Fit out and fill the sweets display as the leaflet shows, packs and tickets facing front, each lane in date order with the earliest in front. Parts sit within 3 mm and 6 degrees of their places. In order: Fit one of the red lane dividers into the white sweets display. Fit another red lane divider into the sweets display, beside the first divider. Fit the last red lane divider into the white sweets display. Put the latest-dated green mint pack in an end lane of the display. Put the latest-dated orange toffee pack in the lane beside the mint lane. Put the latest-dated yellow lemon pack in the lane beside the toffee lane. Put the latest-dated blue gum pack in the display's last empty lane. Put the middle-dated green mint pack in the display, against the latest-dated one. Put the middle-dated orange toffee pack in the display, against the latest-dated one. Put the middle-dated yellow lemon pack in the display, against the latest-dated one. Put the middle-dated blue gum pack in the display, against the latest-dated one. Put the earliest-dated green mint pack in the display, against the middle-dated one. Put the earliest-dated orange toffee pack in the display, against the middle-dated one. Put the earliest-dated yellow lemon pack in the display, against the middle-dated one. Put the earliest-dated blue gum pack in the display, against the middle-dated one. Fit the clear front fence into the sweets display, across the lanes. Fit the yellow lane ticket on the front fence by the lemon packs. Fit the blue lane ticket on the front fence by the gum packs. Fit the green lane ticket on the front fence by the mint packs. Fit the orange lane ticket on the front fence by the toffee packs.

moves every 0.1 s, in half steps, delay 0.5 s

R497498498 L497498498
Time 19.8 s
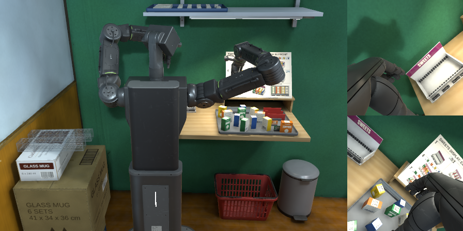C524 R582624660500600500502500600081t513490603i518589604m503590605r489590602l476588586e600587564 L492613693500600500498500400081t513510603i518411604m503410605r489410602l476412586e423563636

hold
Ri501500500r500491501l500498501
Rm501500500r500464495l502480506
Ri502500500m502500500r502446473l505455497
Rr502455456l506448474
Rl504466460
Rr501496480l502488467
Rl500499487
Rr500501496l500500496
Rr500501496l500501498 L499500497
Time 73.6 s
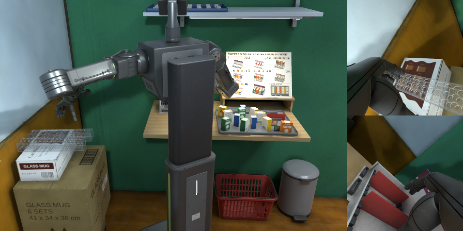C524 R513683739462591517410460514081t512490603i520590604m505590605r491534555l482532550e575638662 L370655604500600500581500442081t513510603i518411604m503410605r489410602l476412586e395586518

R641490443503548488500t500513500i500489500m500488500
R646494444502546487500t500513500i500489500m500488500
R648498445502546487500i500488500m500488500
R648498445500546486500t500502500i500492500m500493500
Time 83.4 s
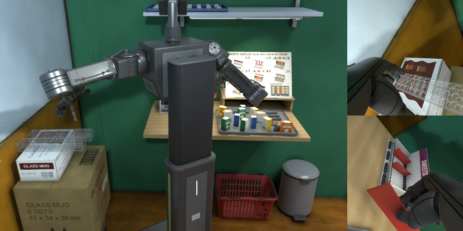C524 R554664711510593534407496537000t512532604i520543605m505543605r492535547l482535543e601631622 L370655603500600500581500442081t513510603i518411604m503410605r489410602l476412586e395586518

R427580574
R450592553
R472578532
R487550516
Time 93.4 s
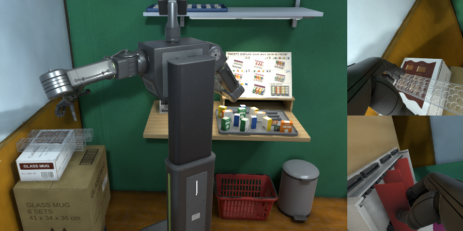C524 R523685739483583553402488487000t512532603i519543605m506543605r491536547l482536543e581640653 L370655604500600500581500442081t513510603i518411604m503410605r489410602l476412586e395586518

Ri499493497
hold
hold
R501500498504498498500
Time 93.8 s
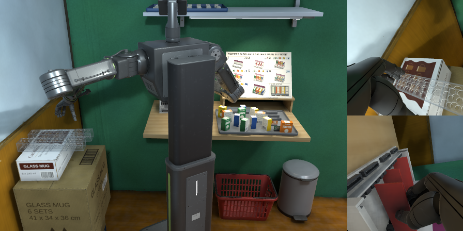C524 R522685739483582555402487489000t512532603i519543605m506543605r491536547l482536543e581641653 L370655604500600500581500442081t513510603i518411604m503410605r489410602l476412586e395586518

R501504498506496494500
hold
R501504498502500497500
R501504498
R502504497
R502504497
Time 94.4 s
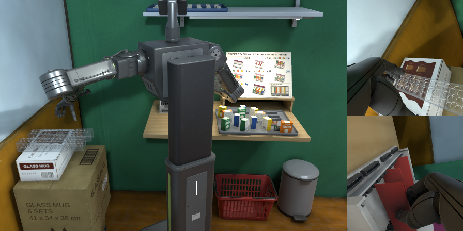C524 R522685739483581556402487488000t513532603i520543605m506543605r491536547l482536543e581641653 L370655604500600500581500442081t513510603i518411604m503410605r489410602l476412586e395586518

R501504498497498501500
hold
R500502500494500501500
hold
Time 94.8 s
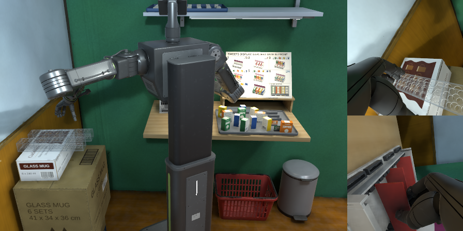C524 R523686739484581557401490487000t513532603i520543605m506544605r491536547l482536543e581641653 L370655604500600500581500442081t513510603i518411604m503410605r489410602l476412586e395586518

R501500498
hold
hold
R503510499501500503500
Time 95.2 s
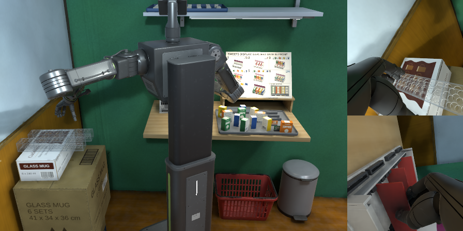C524 R523687739484581556401489487000t513532603i520543605m506543605r491536547l482536543e580641653 L370655604500600500581500442081t513510603i518411604m503410605r489410602l476412586e395586518

R503518499499500504500
R503518499
hold
hold
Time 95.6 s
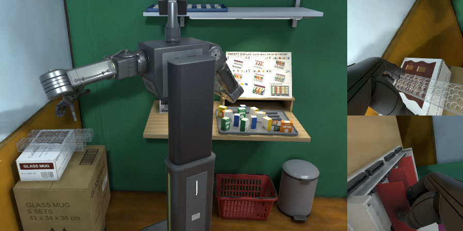C524 R523687739484582554401489488000t513532603i520543605m506544605r491536547l482536543e580641653 L370655604500600500581500442081t513510603i518411604m503410605r489410602l476412586e395586518

Rt505511496m499493496
hold
hold
R501500498t503506498i499496498m500497498
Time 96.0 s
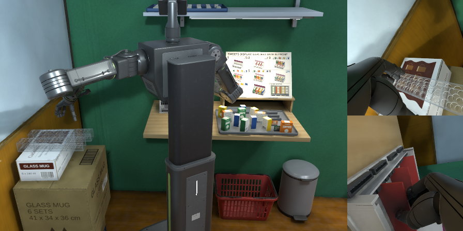C524 R523690739482582554402487487000t513532603i520543605m506544605r491536547l482536543e579642653 L370655604500600500581500442081t513510603i518411604m503410605r489410602l476412586e395586518

Rt499500500i500500501m501500500
Rt500499500i500501500m500501500
Rt500498500i500501500m500502500
Rt501498500i500502499m500502500
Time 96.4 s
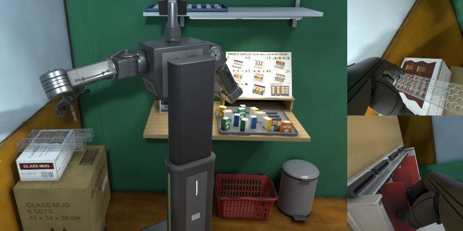C524 R523690739482582554402487488000t513532604i520543605m505543605r491536547l482536543e579642653 L370655604500600500581500442081t513510603i518411604m503410605r489410602l476412586e395586518

Rt501498500i501507501m500503500
Rt501492500i501514499m500510500r500499503l500498502
Rt500491500i500516499m499509500l500499502
Rt500494500i500511499r500498506l501498505
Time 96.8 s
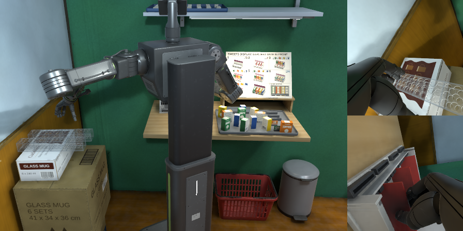C524 R523690739482582554402487488001t512531604i520544606m506545605r491536547l482536543e579642653 L370655604500600500581500442081t513510603i518411604m503410605r489410602l476412586e395586518

Rt500499500i500503499r500500504l501499502
Rl501498503
Rt500501501r500500502l500499502
R501492498
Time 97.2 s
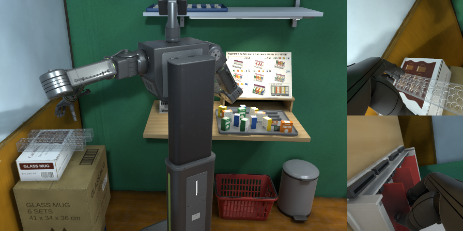C524 R523690739482582554402487488012t513526604i520550607m506551605r491536548l481535544e579642653 L370655604500600500581500442081t513510603i518411604m503410605r489410602l476412586e395586518

R501482498
R502466497r500500501l501500501
R503452492
R501442491r500500501
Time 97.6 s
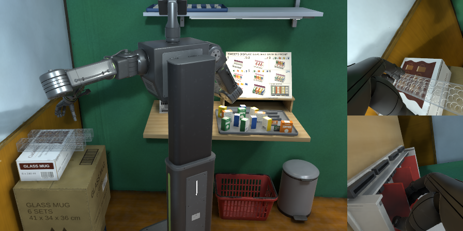C524 R523690739482582554402487488021t513522604i520556605m505555605r491535553l482533547e579642653 L370655604500600500581500442081t513510603i518411604m503410605r489410602l476412586e395586518

R501436491l500501501
R502446494r500499501
R502464497
hold
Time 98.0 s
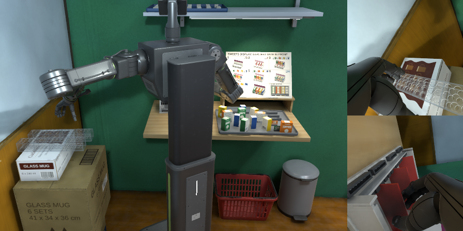C524 R523687739482582554402487488021t513523605i520556605m505555605r491534554l482532549e581641653 L370655604500600500581500442081t513510603i518411604m503410605r489410602l476412586e395586518

hold
hold
R501498498
B500501499
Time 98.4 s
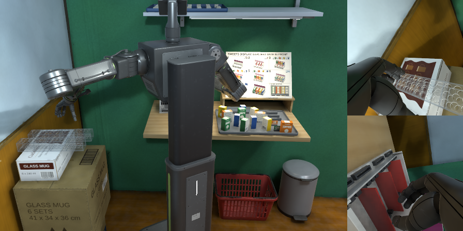C524 R523678738483582554402487488021t513523605i520556605m505555605r491534555l482533550e585638653 L370655603500600500581500442081t513510603i518411604m503410605r489410602l476412586e395586518

B502505489
B504512472
B507519456
B509523445
B510524442
